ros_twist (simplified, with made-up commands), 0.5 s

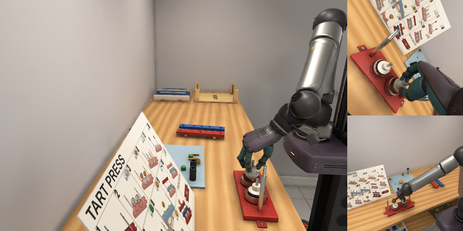R 362 325 81, 6 -25 -97, 97 25 0, 16, tips 15 29 124, 24 59 125, 7 61 126, -10 43 56, -22 42 51. Base. Camera 540 1051 488, 8 -94 -32, -100 -9 0

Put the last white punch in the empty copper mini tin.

twist: {linear: {x: -0.001, y: -0.001, z: -0.026}, angular: {x: 0.00, y: 0.00, z: 0.00}}
gripper: {position: 0.001}
thumb: {thumb_x: 0.000, thumb_y: 0.000, thumb_z: 0.000}
index: {index_x: 0.000, index_y: 0.000, index_z: 0.000}
middle: {middle_x: 0.000, middle_y: 0.000, middle_z: 0.000}
ring: {ring_x: 0.000, ring_y: 0.000, ring_z: 0.000}
little: {little_x: 0.000, little_y: 0.000, little_z: 0.000}
cmd_vel: {linear: {x: 0.000, y: 0.000}, angular: {z: 0.000}}
